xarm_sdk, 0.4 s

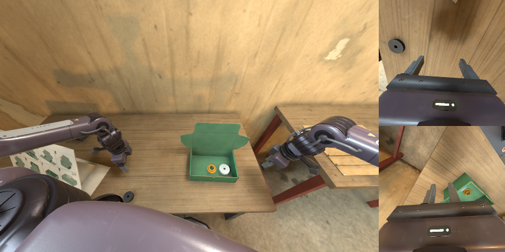R 497 -218 164, 9 18 -98, -89 46 0, 30. L 307 437 88, 0 0 -100, 87 50 0, 90. Base. Head 20 48. Camera 129 28 709, 63 23 -74, 34 -94 0
right.set_servo_cartesian([497.4, -218.3, 163.6, 180.0, 11.6, -117.4])
right.set_gripper_position(235)
left.set_servo_cartesian([306.7, 436.8, 88.4, 179.8, -0.1, 119.8])
left.set_gripper_position(694)
base.move(0.0, 0.0, 0.0)
head.move(19.9, 48.0)

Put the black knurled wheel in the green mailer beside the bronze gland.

right.set_servo_cartesian([498.5, -215.9, 163.7, 179.9, 11.2, -117.4])
left.set_servo_cartesian([308.3, 438.5, 86.8, 179.9, -0.1, 119.9])
base.move(-11.9, -24.0, 2.3)
